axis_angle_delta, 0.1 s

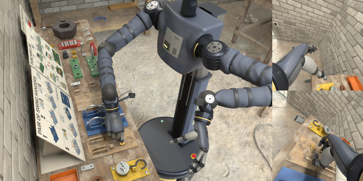R 520 163 39, 0 0 -100, 27 96 0, 17, tips 17 24 107, 17 70 107, 6 43 74, -10 40 66, -21 39 59. L 448 483 247, 78 -13 -61, -4 -99 15, 96, tips 15 12 123, 21 -106 124, 4 -106 125, -13 -107 122, -28 -104 102. Base. Camera 864 797 1025, -41 -60 -69, -84 54 3

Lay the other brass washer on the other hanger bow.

right position: -0.1 1.5 -1.2; rotation: 0.02 0.00 1.00 1.7; gripper: 1.7; thumb: 0.0 0.1 0.0; index: 0.0 0.0 0.0; middle: 0.0 0.0 0.0; little: 0.0 0.0 0.0
left position: 0.0 0.0 0.0
base: 0.0 0.0 0.0
